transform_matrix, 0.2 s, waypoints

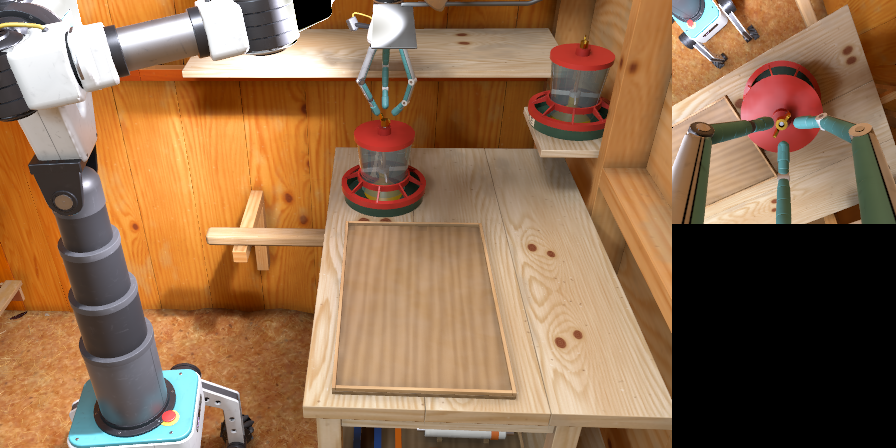R 633 170 220, 0 0 -100, 91 42 0, 29, tips 0 -21 199, 18 10 199, -18 10 200. Base. Camera 449 -1154 840, 4 82 -57, 100 -7 -2
matrix: -0.419 0.908 -0.003 0.633 0.908 0.419 0.000 0.170 0.001 -0.003 -1.000 0.220; gripper: 0.029; thumb: 0.000 -0.021 0.199; index: 0.018 0.010 0.199; middle: -0.018 0.010 0.200
base: 0.000 0.000 0.000

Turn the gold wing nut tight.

matrix: -0.850 0.526 -0.004 0.633 0.526 0.850 -0.001 0.172 0.003 -0.003 -1.000 0.219
